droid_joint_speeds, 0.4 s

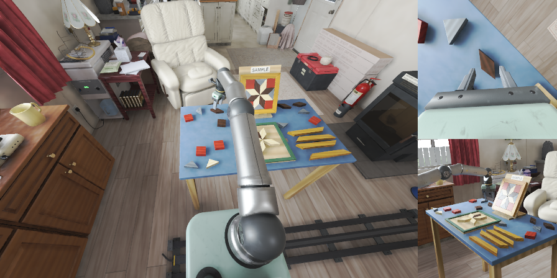R joints 4 70 8 32 -2 72 -47, 790 2 62, 9 9 -99, 72 -69 0, 54. Torso joints 464. Base. Camera 8 142 689, 62 -6 -78, -10 -99 0

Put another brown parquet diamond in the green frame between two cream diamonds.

[0.00, 0.06, 0.00, 0.04, 0.00, -0.10, -0.01, 0.50, 0.000, 0.000, 0.000, 0.000]
